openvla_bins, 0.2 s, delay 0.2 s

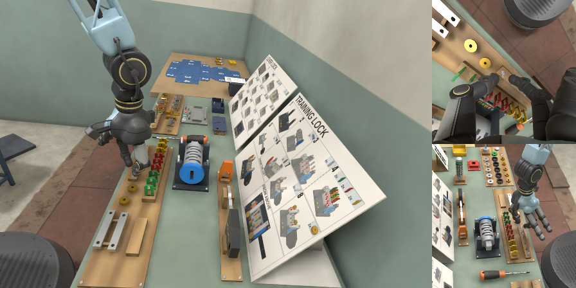R -230 56 664, -16 80 58, -68 -52 53, 19, tips 0 -22 176, 30 123 159, 0 20 178, -30 124 157. Camera 487, 12 -83 -54

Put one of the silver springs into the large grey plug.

128 132 130 128 128 128 20 128 132 128 128 128 128 128 124 128 128 128 128
